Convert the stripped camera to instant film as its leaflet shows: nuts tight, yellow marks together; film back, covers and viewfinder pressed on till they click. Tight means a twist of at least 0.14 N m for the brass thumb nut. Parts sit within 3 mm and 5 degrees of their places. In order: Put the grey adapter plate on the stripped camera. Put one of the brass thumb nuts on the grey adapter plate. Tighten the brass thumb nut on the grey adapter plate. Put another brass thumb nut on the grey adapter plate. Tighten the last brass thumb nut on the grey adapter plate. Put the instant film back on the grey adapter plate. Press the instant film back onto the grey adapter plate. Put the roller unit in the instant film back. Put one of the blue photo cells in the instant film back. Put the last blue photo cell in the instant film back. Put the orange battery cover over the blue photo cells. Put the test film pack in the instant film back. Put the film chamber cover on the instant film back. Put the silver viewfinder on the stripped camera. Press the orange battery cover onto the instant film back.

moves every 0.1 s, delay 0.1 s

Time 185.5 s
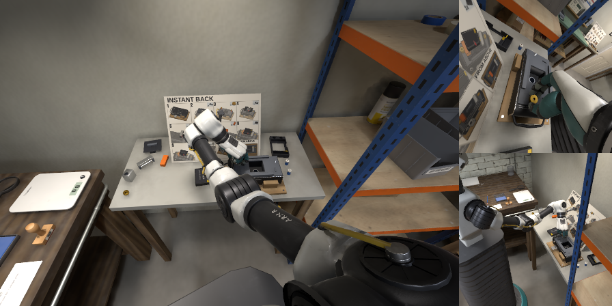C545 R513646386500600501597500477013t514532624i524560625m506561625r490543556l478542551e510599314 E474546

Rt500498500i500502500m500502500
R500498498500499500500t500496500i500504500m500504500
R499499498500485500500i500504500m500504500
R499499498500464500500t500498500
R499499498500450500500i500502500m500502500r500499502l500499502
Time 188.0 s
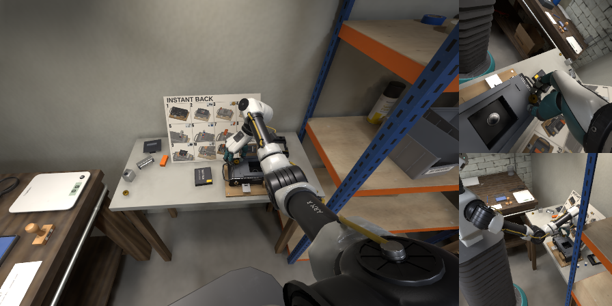C545 R513646386500600500416500446026t515526624i524568625m506567625r490541566l479539560e539598324 E474546

hold
hold
hold
hold
Rt500504500i500496500m500496500
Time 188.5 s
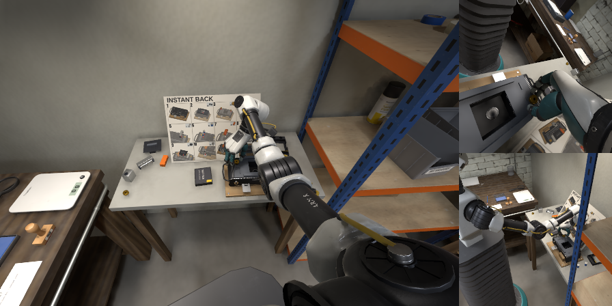C545 R513646386500600500422500438026t515526624i524568625m506567625r490541566l479539560e536594326 E474546

R499497499500501500500
R499497499500502500500i500495500m500496500
R500498498501502500500t500503500i500495500m500496500
R500499498500502500500t500503500i500495500m500496500
R499498498500502500500t500498500i499500500m500496500
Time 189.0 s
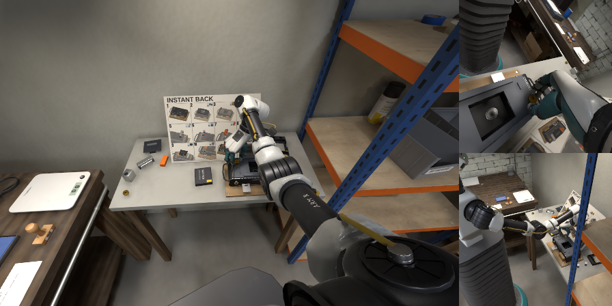C545 R513646386500600500420500439018t515530624i524563625m506563625r490541566l479539560e537595325 E474546

R499498498500503500500t501505499i499498499m500498499l500500499
R500499498501505500500t501512497i499495498m500496498r500500497l501500498
R501499499500519500500m500497498l501500497
R500498499500534500500t501511497r500500497
R500498498500545500500t502512497i499493498m500495498r500500497l501500497
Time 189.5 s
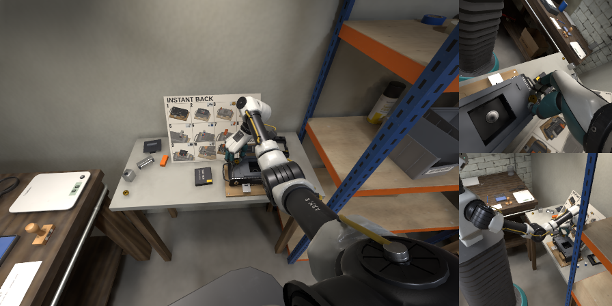C545 R513646386500600500413500451015t515532624i524561625m506561625r490541564l479539558e541599323 E474546

R499498497501551500500t502513496i498492497m500494497r500500497
R499498497501554500500t503514495i498491497m500493497l500500498
R499498498500555501500t503515495m500492497r500500497l500500498
R498498498500555501500t504515495l500500498
R498498498501556500500r500501497l500501498
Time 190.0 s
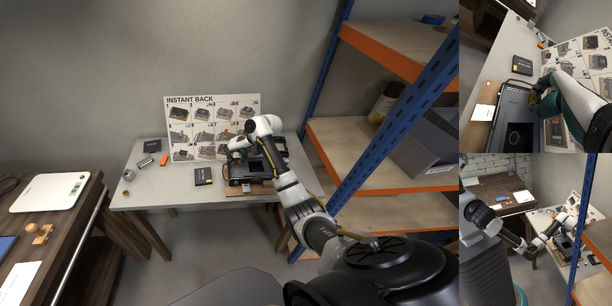C545 R513646386501600499407501537013t513533624i524561625m506561625r490540560l479539554e554616305 E474546

R498498498501555500500
R498498499501556500500
R499498499500556499500t505515496r499501499l500501499
R499498499500556499500
R498498499500555499500
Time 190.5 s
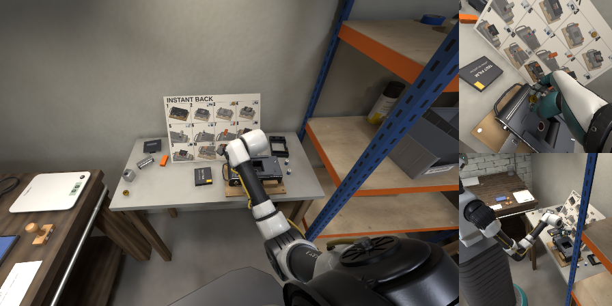C545 R513646386499600500482500598013t514532624i524561625m507561625r490541557l479540552e538625290 E474546

R498498499500555499500t504515495r500501499l500501499
R498498499499555499500
R498498499499556498500
R498498500499556498500
R498498500500555499500
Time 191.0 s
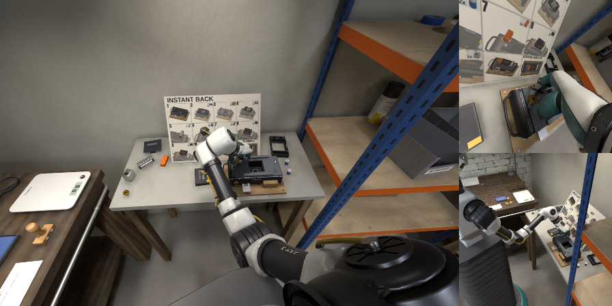C545 R513646386499600500572501569013t515532624i524561625m507560625r490542556l478542551e518619295 E474546

R499498500500556499500
R499498499499556500500
R499497499499544499500
R499497499499522499500
Rt505516495i498492498m499493497
